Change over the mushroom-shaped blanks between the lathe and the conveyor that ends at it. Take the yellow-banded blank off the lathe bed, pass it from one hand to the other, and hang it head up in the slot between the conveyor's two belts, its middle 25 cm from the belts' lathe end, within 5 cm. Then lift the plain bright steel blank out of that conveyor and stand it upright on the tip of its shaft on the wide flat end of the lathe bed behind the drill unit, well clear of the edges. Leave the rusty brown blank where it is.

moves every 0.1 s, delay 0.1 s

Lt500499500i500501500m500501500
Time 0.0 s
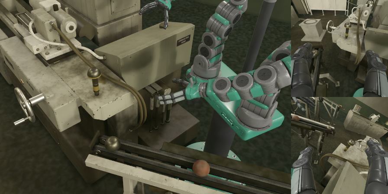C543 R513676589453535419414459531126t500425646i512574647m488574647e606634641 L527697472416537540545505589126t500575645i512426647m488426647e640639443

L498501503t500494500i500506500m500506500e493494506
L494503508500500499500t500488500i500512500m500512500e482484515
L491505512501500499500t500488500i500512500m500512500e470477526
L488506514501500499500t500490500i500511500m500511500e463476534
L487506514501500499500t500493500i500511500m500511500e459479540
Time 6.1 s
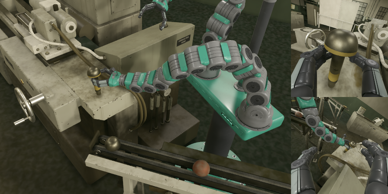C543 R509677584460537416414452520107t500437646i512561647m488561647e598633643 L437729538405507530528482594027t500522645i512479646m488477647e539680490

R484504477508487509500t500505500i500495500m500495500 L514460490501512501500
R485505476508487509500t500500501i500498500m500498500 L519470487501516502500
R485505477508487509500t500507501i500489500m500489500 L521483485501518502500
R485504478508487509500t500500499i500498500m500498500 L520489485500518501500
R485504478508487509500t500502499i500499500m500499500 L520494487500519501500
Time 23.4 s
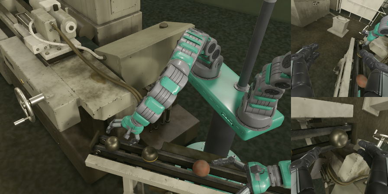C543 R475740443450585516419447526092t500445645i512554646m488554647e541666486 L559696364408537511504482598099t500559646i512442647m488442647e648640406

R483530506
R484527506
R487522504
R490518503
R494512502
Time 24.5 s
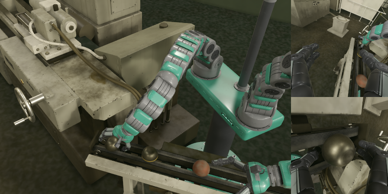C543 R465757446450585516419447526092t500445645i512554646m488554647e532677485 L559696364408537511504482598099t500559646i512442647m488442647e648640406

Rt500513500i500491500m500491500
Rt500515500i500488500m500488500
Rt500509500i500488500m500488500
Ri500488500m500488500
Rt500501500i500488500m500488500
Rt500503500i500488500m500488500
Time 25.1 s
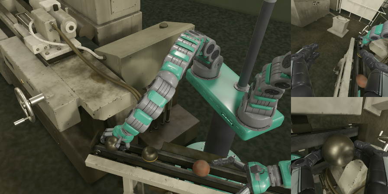C543 R465757446450585516419447526065t500459645i512541646m488541647e532677485 L559696364408537511505482598099t500559646i512442647m488442647e648640406

Rt500508500i500492500m500488500
Rt500504500i500499500m500499500
Rt500511498i500492498m500492498
Rt500521495i500482496m500483495
Rt500530491i500474493m500475493
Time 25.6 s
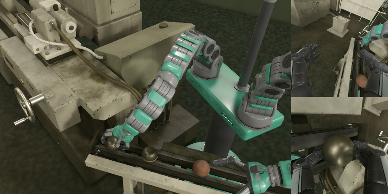C543 R465757446450585516419447526057t500461645i512536647m488534647e532677485 L559696364408537511505482598099t500559646i512442647m488442647e648640406

Rt500527492
Rt500528492i500472492m500473492
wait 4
R501498499
hold
hold
R501493499
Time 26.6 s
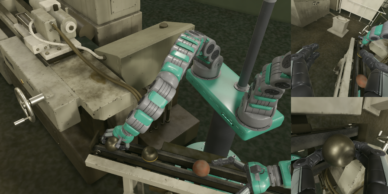C543 R465757446449584516420446526051t500466644i512535646m488533646e533677485 L559696364408537511505482598099t500559646i512442647m488442647e648640406

R501487499
R500475499
R500463500
R501447500500497500500t500530491i500475493m500476493
R502441499500493500500
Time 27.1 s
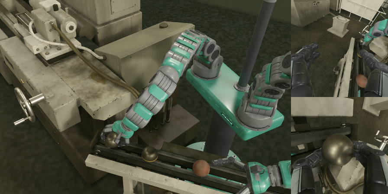C543 R465747446450585516419447525052t500464644i512533647m488531647e533673486 L559696364408537511505482598099t500559646i512442647m488442647e648640406

R502438499499492500500
R501438500499492499500
R499439504500491499500
R496444511500491500500
R490457526500492500500
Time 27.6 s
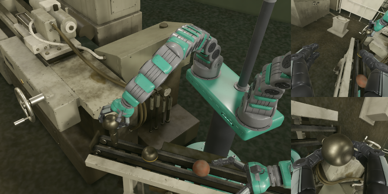C543 R465720446448585509416448514052t500464644i512533647m488531647e536656493 L559696364408537511505482598099t500559646i512442647m488442647e648640406

R485471539500493500500
R482486548500495500500
R481495551500496500500
R482499552500497499500
R482500552500497499500
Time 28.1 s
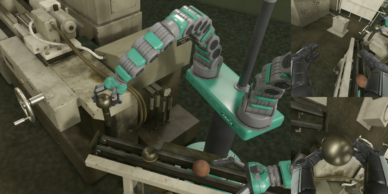C543 R457709467447584503416446504052t500464644i512533647m488531647e537639510 L559696364408537511505482598099t500559646i512442647m488442647e648640406

R482498553500497499500
R482500553500497499500
R481498552500497499500
R481498553500497499500
R481499553500497499500
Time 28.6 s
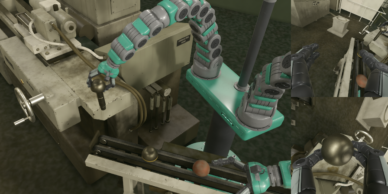C543 R445712497447585499415447498052t500463644i512533647m488531647e533632529 L559696364408537511505482598099t500559646i512442647m488442647e648640406

R482500553501497499500
R481497552500497500500
R481499553500497499500
R481499552500497499500
R481499552500497500500
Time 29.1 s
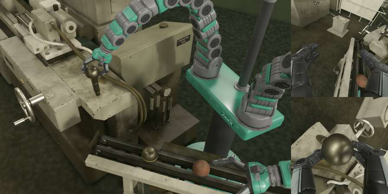C543 R435714525447585495415447493052t500463644i512533647m488531647e525629551 L559696364408537511505482598099t500559646i512442647m488442647e648640406

R481499553500497500500
R481500552501497499500
R482502550501497499500e482507545
R483505546500497500500e484509543
R487509537e487511532
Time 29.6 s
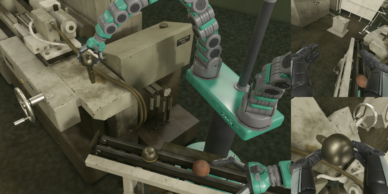C543 R425717552448585493416448488052t500463644i512533647m488531647e516630575 L559696364408537511505482598099t500559646i512442647m488442647e648640406

R492511526500499500500e490510520
R496511514500499500500e493508509
R499507506e496505502
R502502501e499502499
Re500500499
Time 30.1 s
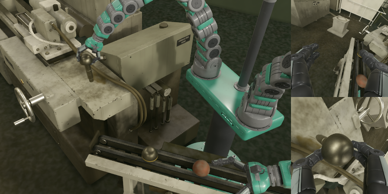C543 R421724562448585491416447486052t500463644i512533647m488531647e511635586 L559696364408537511504482598099t500559646i512442647m488442647e648640406

hold
hold
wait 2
R501496500
hold
hold
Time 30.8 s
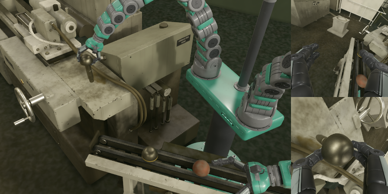C543 R421725562448585491416447486052t500463644i512533647m488531647e511636586 L559696364408537511505482598099t500559646i512442647m488442647e648640406

hold
R501498500499500502500
R502500500499500504500
R502502501499500506500
R502503501499500506500
R501503501
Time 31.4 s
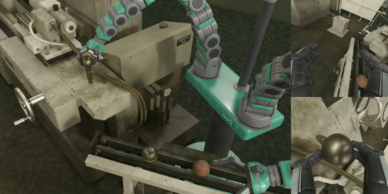C543 R421726562443582491419442487052t500463644i512533647m488531647e512636585 L559696364408537511504482598099t500559646i512442647m488442647e648640406

R502503500
R501499500
R501499500
hold
hold
R501496500
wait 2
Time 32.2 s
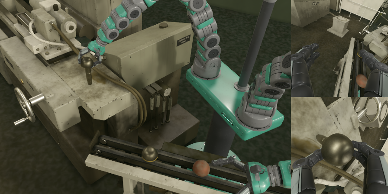C543 R422728562441580490421440487052t500463644i512533647m488531647e513637585 L559696364408537511504482598099t500559646i512442647m488442647e648640406

hold
R501496500
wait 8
R500500500t500517497i500486497m500486497
Rt500502500i500499500m500499500
Rt500499500i500501500m500501500
Rt500499500i500501500m500501500
Rt500499500i500502500m500502500
Rt500499500i500502500m500502500
Rt500493500i500509499m500512499
Rt500486500i500513499m500516499
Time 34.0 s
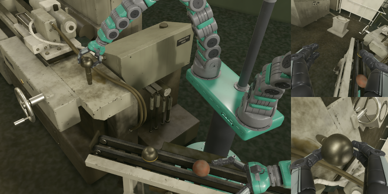C543 R421728562441580490421440487059t500460645i512536647m488534647e513637585 L559696364408537511505482598099t500559646i512442647m488442647e648640406

Rt500484500i500513499
Rt500492501i500508500
Rt500500501
hold
Rt500503500
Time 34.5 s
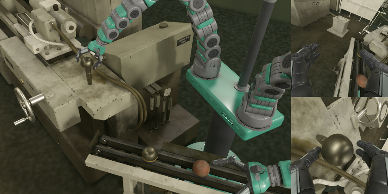C543 R421728562441580490421440487086t500447646i512550647m488549646e513637585 L559696364408537511504482598099t500559646i512442647m488442647e648640406

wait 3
R502499500t500498500i500502500m500503500
R504498500500500501500t500492500i500508500m500508500
R507492501t500487500i500513500m500513500
R511485502t500486500i500514500m500514500
R517477503t500490500
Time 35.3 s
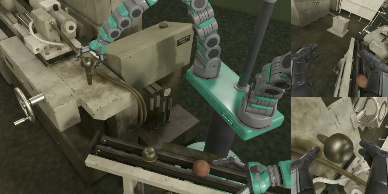C543 R424726562440579490422439487102t500440646i512559647m488559647e515636585 L559696364408537511505482598099t500559646i512442647m488442647e648640406

R521472504
R525467505500500503500
R529464505499500505500t500501500
R530462505498500508500t500501500
R528464505497499510500
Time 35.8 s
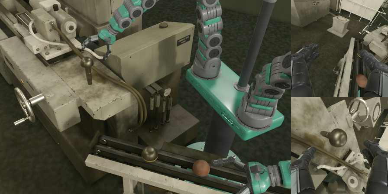C543 R436710565435575490426434488115t500433646i512565647m488566647e531625587 L559696364408537511505482598099t500559646i512442647m488442647e648640406

R525470505498499509500
R519475504499500507500
R513485502499500504500
R508491501499500503500
R503494501
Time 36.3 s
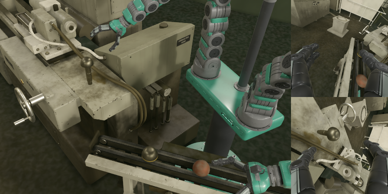C543 R446697566426566488435425489115t500434646i512565647m488566647e551619588 L559696364408537511505482598099t500559646i512442647m488442647e648640406

hold
hold
hold
hold
hold
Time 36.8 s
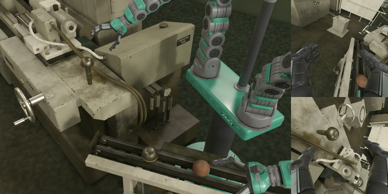C543 R447696566425565488436424490115t500434646i512565647m488566647e552618588 L559696364408537511505482598099t500559646i512442647m488442647e648640406

hold
hold
hold
hold
hold
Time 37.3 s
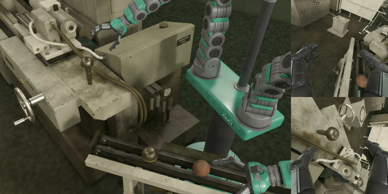C543 R447696566425565488436424490115t500434646i512565647m488566647e552618589 L559696364408537511505482598099t500559646i512442647m488442647e648640406

done
